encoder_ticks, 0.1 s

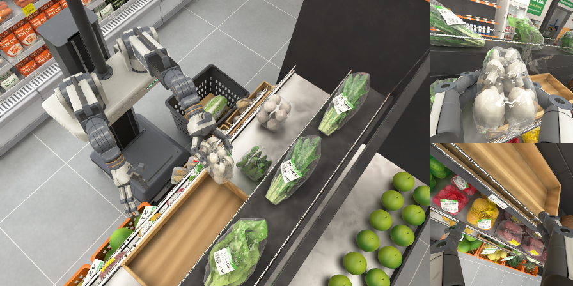R joints 20 120 43 4 -78 31, 586 -350 67, 65 -17 -74, 43 -73 54, 125, tips 0 -72 145, 12 71 147, -12 71 146. L joints -23 118 144 0 -45 99, 724 -113 211, 88 -37 -29, -34 -93 14, 62, tips 0 43 145, 12 -36 146, -12 -38 146. Torso joints 715. Camera 965 -473 1196, -25 36 -90, 77 63 3
2279,3417,43,2094,1159,2405,125,0,-72,145,12,71,147,-12,71,146,1789,3396,144,2047,1532,3170,62,0,43,145,12,-36,146,-12,-38,146,715

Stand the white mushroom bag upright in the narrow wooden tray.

2342,3405,42,2074,1157,2353,126,0,-72,145,12,71,147,-12,71,147,1741,3364,169,2014,1574,3194,47,0,30,144,12,-25,145,-12,-26,145,715
